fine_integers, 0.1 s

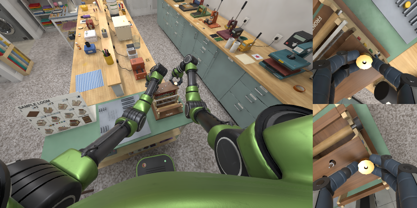R 688 -283 220, -1 -2 -100, -27 -96 2, 17, tips 0 -18 144, 12 16 146, -12 17 145. L 658 -74 220, -1 -1 -100, 64 77 -2, 17, tips 0 19 143, 12 -18 145, -12 -14 145. Base. Camera 104 -15 899, 51 -9 -85, -17 -99 0
68814,-28295,22001,30931,-4324,-82,1703,0,-1769,14396,1152,1619,14563,-1151,1670,14548,65782,-7415,22021,-10748,-29472,274,1749,0,1852,14346,1151,-1767,14529,-1152,-1448,14512,0,0,0

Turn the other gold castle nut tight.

68841,-28179,22148,31410,-250,-57,90,0,431,13296,1152,-281,13763,-1152,-130,13748,65845,-7223,22191,-6688,-30714,-25,112,0,-748,13046,1152,479,13556,-1152,552,13612,5,-5,2
